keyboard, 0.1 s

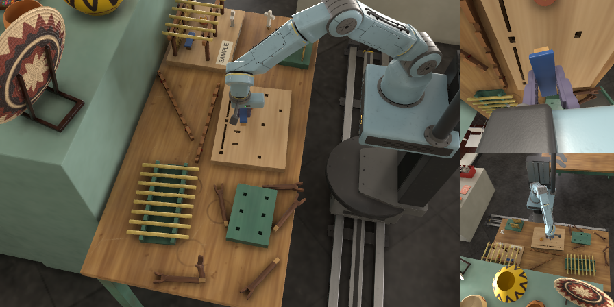R 27 1182 891, 1 100 0, 100 -1 1, 25. Base. Camera 1294, 0 85 53, 100 0 0

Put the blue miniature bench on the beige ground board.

> a6 f11 s10 e2 x24
